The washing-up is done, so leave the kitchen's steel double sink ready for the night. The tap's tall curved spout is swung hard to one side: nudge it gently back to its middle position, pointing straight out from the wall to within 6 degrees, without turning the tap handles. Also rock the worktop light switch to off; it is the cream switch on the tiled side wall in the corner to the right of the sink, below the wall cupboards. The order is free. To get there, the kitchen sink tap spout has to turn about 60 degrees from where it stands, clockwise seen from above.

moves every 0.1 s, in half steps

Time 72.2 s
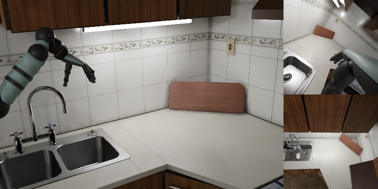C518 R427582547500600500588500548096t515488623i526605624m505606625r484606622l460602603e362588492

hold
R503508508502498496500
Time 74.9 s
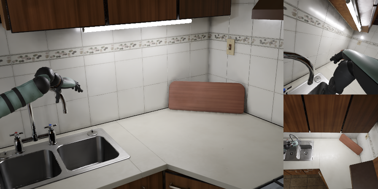C518 R400609589485589544556471577096t515488623i526605624m505606625r484606622l460602603e349595485

R454514589500488500500
R442522560500492500500
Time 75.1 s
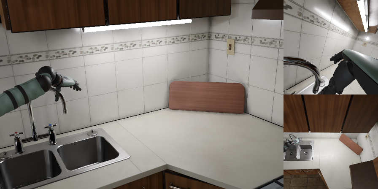C518 R395610599483589543552471580096t515488623i526605624m505606625r484606622l460602603e350593490

R434526527
R440526496
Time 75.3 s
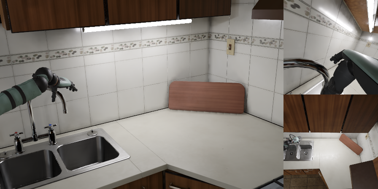C518 R388613602482589543551471581096t515488623i526605624m505606625r484606622l460602603e346594490

R453518481
R470510468
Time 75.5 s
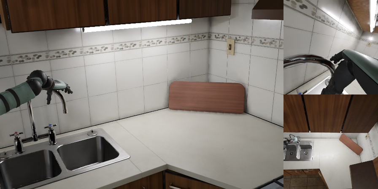C518 R382615600483589543551471581096t515488623i526605624m505606625r484606622l460602603e341596487

R487506459500502500500
R495502454500504500500
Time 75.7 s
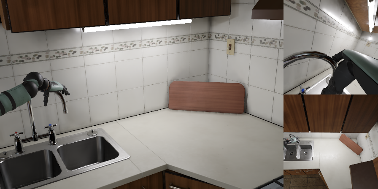C518 R381616596483589543552471580096t515488623i526606624m505606625r484606622l460602603e339598483

R492502447500508500500
R486504443500510500500
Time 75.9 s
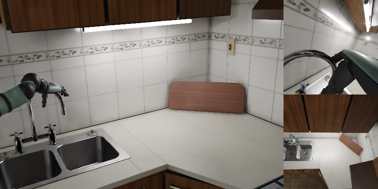C518 R380616590485589544554471579096t515488623i526607624m505606625r484606622l460602603e336599479

R482504441500510500500
R476502442500510500500i500498501
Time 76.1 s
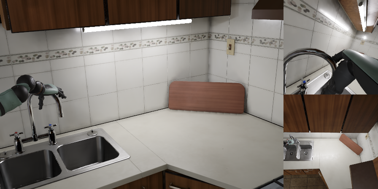C518 R378616584486588545557470576096t515488623i526607624m505606625r484606622l460602603e331600473

R470504444498510500500
R468504448498510500500i500497501
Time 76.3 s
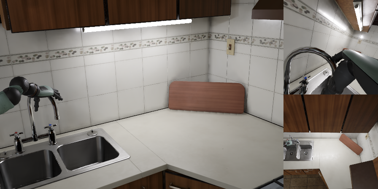C518 R375616578488589545560471574096t515488623i526607624m505606625r484606622l460602603e326601467

R463502451500510500500
R461502457500510500500
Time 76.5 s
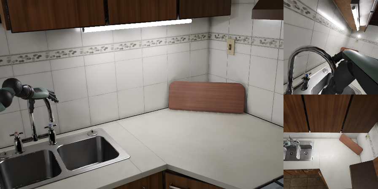C518 R371616572490589545563471572096t515488623i526604625m505606625r484606622l460602603e321601461

R461502463500510500500
R464502469500508500500
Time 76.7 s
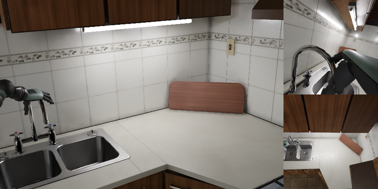C518 R367616568492589546566470569096t515488623i526603625m505606625r484606622l460602603e317601455

R468502474500506500500
R473502478500506500500i500502499
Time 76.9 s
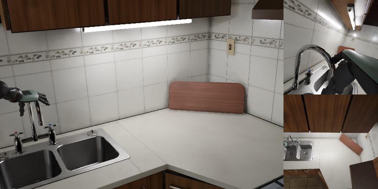C518 R364616565493588546568471567096t515488623i526603625m505606625r484606622l460602603e315600450

R475502480
R483502487500502500500i500503499
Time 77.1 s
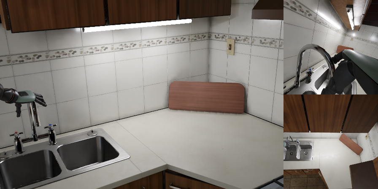C518 R361616563493588546569471566096t515488623i526602625m505606625r484606622l460602603e314600446

R494502494498502500500i500504499
Ri501505498
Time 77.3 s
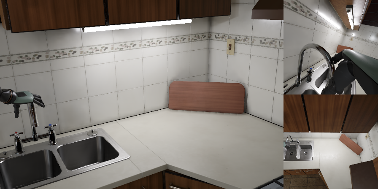C518 R360617562494589546569471566096t515488623i526604625m505606625r484606622l460602603e315599445

Ri500502499
hold
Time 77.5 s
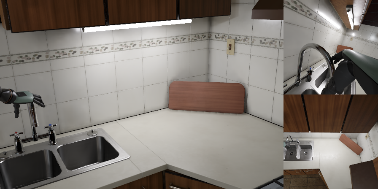C518 R360617562494589545569471566096t515488623i526606624m505606625r484606622l460602603e315599445

R512494501502500500500i500499501
R532488500502502500500
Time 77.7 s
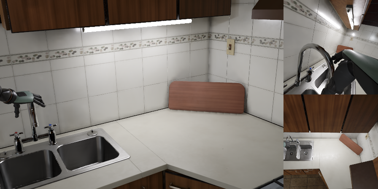C518 R361616562494589546569471566096t515488623i526607624m505606625r484606622l460602603e314599445

R551482486504510498500
R563476466508518495500
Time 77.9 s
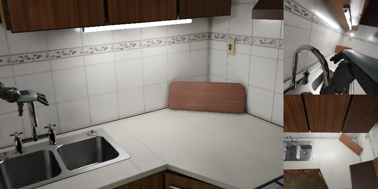C518 R367614561496588547571469563096t515488623i526604625m505606625r484606622l460602603e313600447

R571478463510522495500
R584482480510524495500
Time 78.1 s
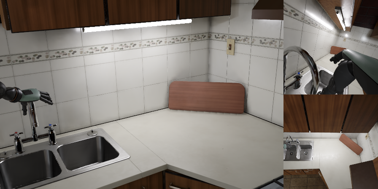C518 R374612557502586551576466556096t515488623i526603625m505606625r484606622l460602603e311599447

R592486503510524495500
R593492523508518495500
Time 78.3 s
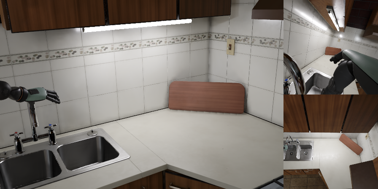C518 R385610557508584554580462547096t515488623i526603625m505606625r484606622l460602603e313600451

R594494533508514497500
R594492533508514497500
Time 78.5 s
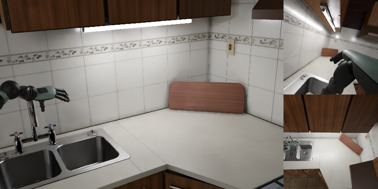C518 R395609560512582556581460542096t515488623i526603625m505606625r484606622l460602603e317601457

R594488527506514496500
R595484523506514494500
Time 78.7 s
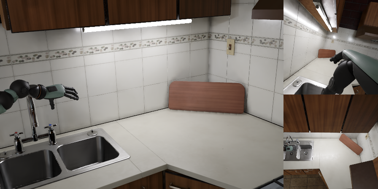C518 R406608564516580557583458536096t515488623i526603625m505606625r484606622l460602603e323601463

R593482519508514495500
R587482514506512496500
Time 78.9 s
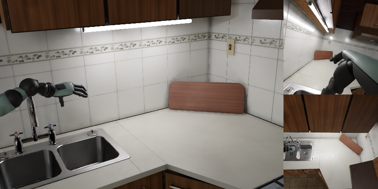C518 R416606566520578559584455531096t515488623i526603625m505606625r484606622l460602603e328601469

R574484509504510496500
R556486504504508496500
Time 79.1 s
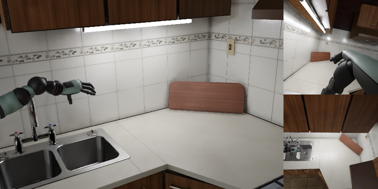C518 R425604567523577559584454527096t515488623i526603625m505606625r484606622l460602603e333600473

R530492502502506498500
R512496501
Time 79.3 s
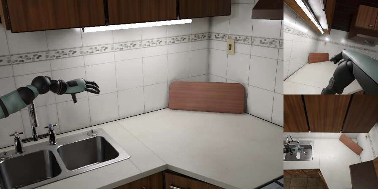C518 R429603567525576560585453524096t515488623i526603625m505606625r484606622l460602603e335600474

hold
hold
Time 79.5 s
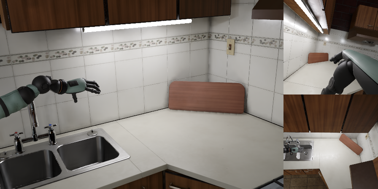C518 R429603567526576560585453524096t515488623i526603625m505606625r484606622l460602603e335600475

hold
Rt507504501i501505498m500501500
Rt537527501i502515493m500509499r500504499
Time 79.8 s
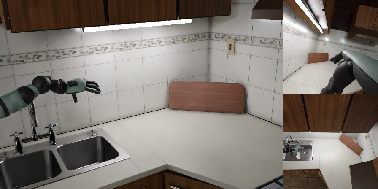C518 R429603567526576560585453524096t521491624i526605625m505607625r484606622l460602603e335600475

Rt557556487i503529483m500522495r499514495l499505497
Rt548581467i504534476m500538483r497528485l498510493
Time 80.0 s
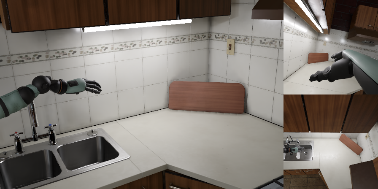C518 R429603567526576559585453524082t566527618i528623615m505624622r483617618l460605601e335600475

Rt508586454i503524481m500534480r497530480l496516486
Rt481561464m500520484l496516484
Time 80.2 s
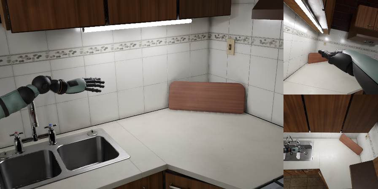C518 R429603567526576559585453524043t575586584i530639602m505648607r481638604l457615594e335600475

Rt481527484i500503496m500508492r499509492l498507493
Rt490507497m500501499l499503497
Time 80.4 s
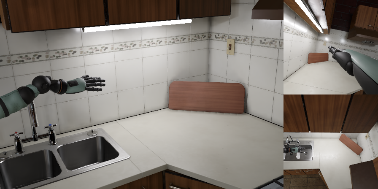C518 R429603567526576560585453524031t561600576i530640600m505652603r480643600l457619590e335600475

Rt496496507i499493507m500476517r501488510l500499501
Rt491489514i498481516m500418518r506444522l506474514
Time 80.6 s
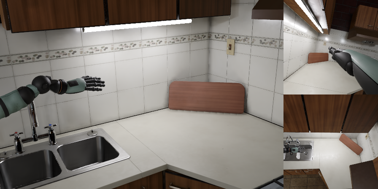C518 R429603567526576559585453524023t558598580i529636605m505635617r481633608l457617591e335600475

Rt483483516i497477517m500394477r509404494l514432507
Rt477483511m500424440r507414452l516423470
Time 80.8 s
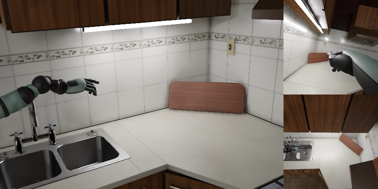C518 R429603567525576559585453524000t546587592i528620617m505550603r488558610l468566603e335600475

Rt483491504i499489506r503457440l509451450
Rt492495501i499492504r500493464l502487462
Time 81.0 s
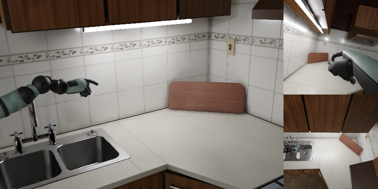C518 R429603567526576559585453524000t535581594i527614620m505540566r489536565l474535562e335600475

Rt497496502
Rt499497502r500501496l500501496
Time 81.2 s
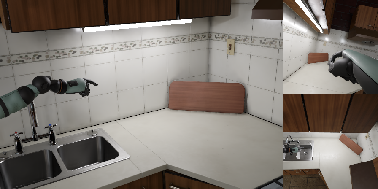C518 R429603567526576559585453524000t533579595i526610622m505540564r489537560l473536556e335600475

Rt499498501i500499500 B501500500
Rt499500499r500500499 B505499501
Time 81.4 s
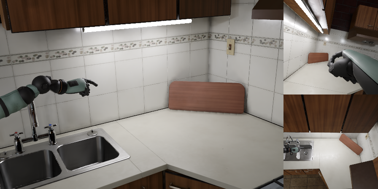C518 R430603567525576559585453524000t533578595i526610622m505540564r489538558l473536554e335600475

B510499501
B516498502
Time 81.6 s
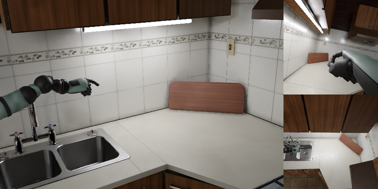C518 R432603569525576560585453524000t532578594i526610621m505540564r489537558l473536554e337600475

B521498503
B526497503
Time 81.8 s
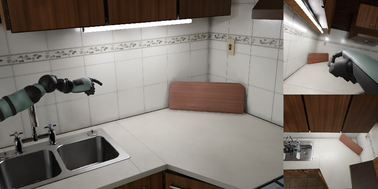C518 R436603571525576560585453525000t532578594i526610621m505540564r489537558l473536554e341600477

B530496504
B535496504
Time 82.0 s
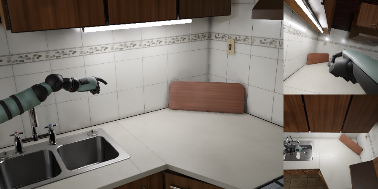C518 R442603574525576560584453525000t532578594i526610621m505540564r489537558l473536554e347600480

B539496505
B544495505
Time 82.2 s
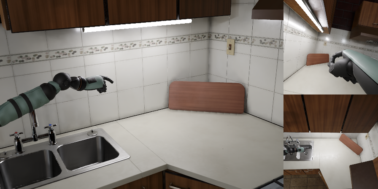C518 R449603579524576560584453526000t532578594i526610621m505540564r489537558l473536554e355600483

B548494506
R502500500 B551494507
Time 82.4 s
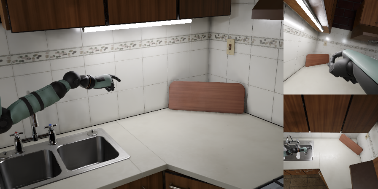C518 R459603584524576560584453527000t532578594i526610621m505540564r489537558l473536554e365600487

B555494507
B558494507
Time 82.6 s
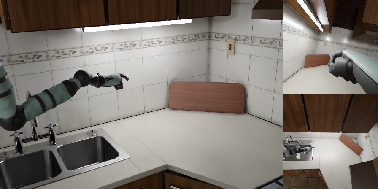C518 R469603590523576560584453528000t532578594i526610621m505540564r489537558l473536554e375600492

B561493508
B564493508
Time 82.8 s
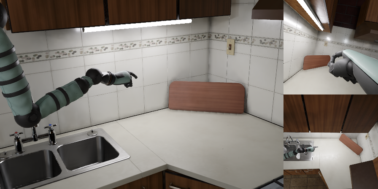C518 R480603597522576561583453529000t532578594i526610621m505540564r489537558l473536554e388600498

B566493508
B568492508
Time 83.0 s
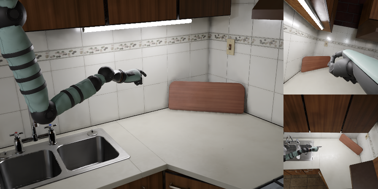C518 R492603605522576561583453530000t532578594i526610621m505540564r489537558l473536554e401600505

B570492509
B571492509
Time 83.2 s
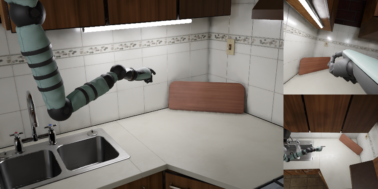C518 R505603613521576561582453531000t532578594i526610621m505540564r489537558l473536554e415600511

B572492509
B573492509
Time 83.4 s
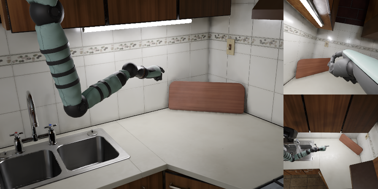C518 R518603622520576562582453532000t532578594i526610621m505540564r489537558l473536554e429600519

B573492509
B573492509
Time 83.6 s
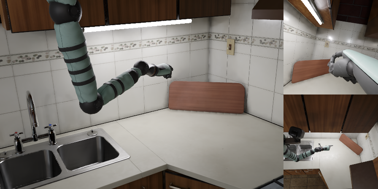C518 R531603631519576562582453533000t532578594i526610621m505540564r489537558l473536554e443600527

B572492509
B571492509
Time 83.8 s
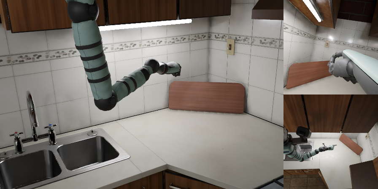C518 R543603640518576562581453534000t532578594i526610621m505540564r489537558l473536554e457600534

B570492509
B569493509
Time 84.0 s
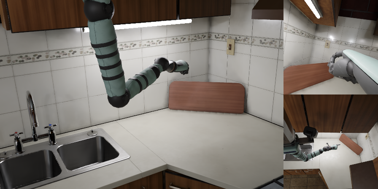C518 R555603649517576562581453535000t532578594i526610621m505540564r489537558l473536554e471600542

B567493509
B565493508
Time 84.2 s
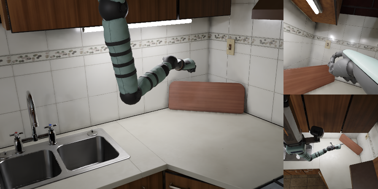C518 R566603658516576563580453537000t532578594i526610621m505540564r489537558l473536554e484600550

B562493508
B559493508
